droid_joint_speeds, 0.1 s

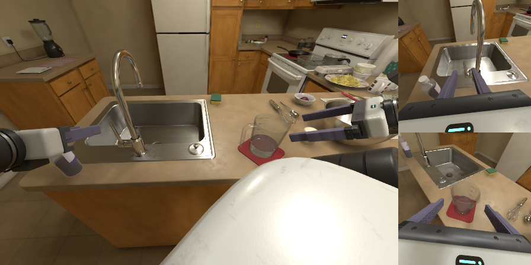R joints -48 21 110 121 -73 99 -35, 137 -552 174, 79 0 -62, 0 -100 0, 128. L joints 56 12 -43 108 -140 75 22, 560 -82 207, 59 -63 -50, -70 -71 6, 44. Torso joints 392. Camera 127 -63 457, 52 -57 -64, -74 -68 0

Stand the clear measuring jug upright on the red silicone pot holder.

[-0.13, 0.07, 0.24, -0.10, 0.18, 0.12, 0.05, 0.00, 0.00, 0.00, 0.00, 0.00, 0.00, 0.00, 0.00, 0.65, 0.000]
